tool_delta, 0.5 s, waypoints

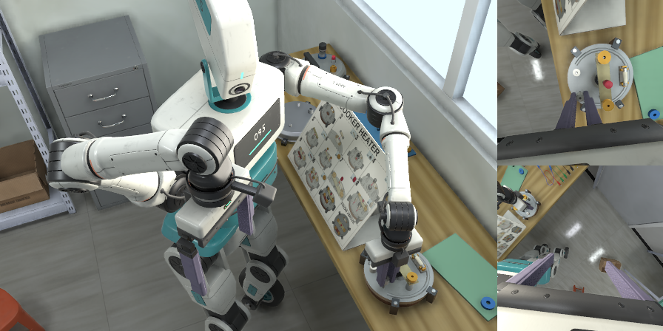R -87 749 507, 0 100 0, -54 0 -84, 128. L 281 1214 736, 0 100 0, 94 0 33, 18. Base. Camera 1299, -4 72 69, 100 6 0

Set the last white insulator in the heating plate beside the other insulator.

R500500500 L500500511500500500495
